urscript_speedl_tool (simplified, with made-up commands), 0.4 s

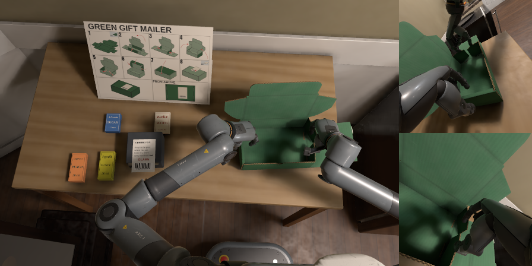R 367 1127 393, -1 100 -2, 7 2 100, 32, tips 17 9 123, 26 71 123, 6 44 75, -13 40 67. L 127 1133 379, 2 100 0, -93 1 -36, 24, tips 17 -20 124, 26 -74 125, 6 -46 82, -13 -40 67. Base. Camera 1213, -1 94 35, 100 2 0

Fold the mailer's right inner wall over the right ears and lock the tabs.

right: speedl(in_tool([-0.001, 0.002, 0.001, 0.00, 0.00, 0.00]), a=5)
right: rq_move(159)
right: set_thumb([0.000, 0.000, 0.000])
right: set_index([0.000, 0.000, 0.000])
right: set_middle([0.000, 0.000, 0.000])
right: set_ring([0.000, 0.000, 0.000])
left: speedl(in_tool([0.013, -0.065, -0.072, 0.01, -0.02, -0.74]), a=5)
left: rq_move(156)
left: set_thumb([0.000, 0.007, 0.000])
left: set_index([0.000, -0.008, -0.002])
left: set_middle([0.000, 0.005, -0.011])
left: set_ring([0.000, 0.000, 0.000])
set_base([0.000, 0.000, 0.002])
